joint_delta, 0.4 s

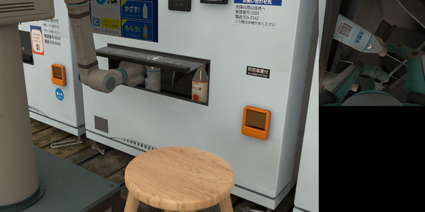R joints -11 80 45 45 11 -82 -2, 703 12 166, 100 1 1, -1 1 100, 86, tips 0 35 123, 54 31 179, -54 31 179. Camera -498 -971 553, 74 58 -35, 62 -79 0

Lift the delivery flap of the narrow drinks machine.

R479520470472529544487501t500500500i500501500m500500500
